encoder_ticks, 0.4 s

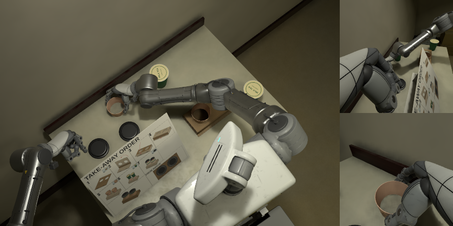R joints 48 11 -69 56 55 -23 41, 686 104 48, -18 48 -86, 93 36 0, 75, tips 11 5 134, 25 97 136, 7 96 136, -11 45 65. L joints 29 89 -32 121 125 -54 -12, 467 313 374, -37 -34 -86, -67 74 0, 0, tips 22 -47 87, 19 -51 134, 6 -47 80, -11 -43 71. Torso joints 932. Base. Camera -34 228 1785, 30 -17 -94, -54 -84 -2
2591,2171,1263,2680,2670,1790,2519,75,11,5,134,25,97,136,7,96,136,-11,45,65,2378,3058,1688,3421,3476,1431,1914,0,22,-47,87,19,-51,134,6,-47,80,-11,-43,71,932,0,0,2048

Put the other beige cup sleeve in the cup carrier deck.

2571,2251,1320,2875,2553,1669,2637,74,10,6,134,25,95,136,8,96,135,-11,44,67,2378,3058,1689,3421,3476,1431,1914,0,23,-47,86,19,-52,135,6,-47,80,-11,-43,71,932,0,0,2048
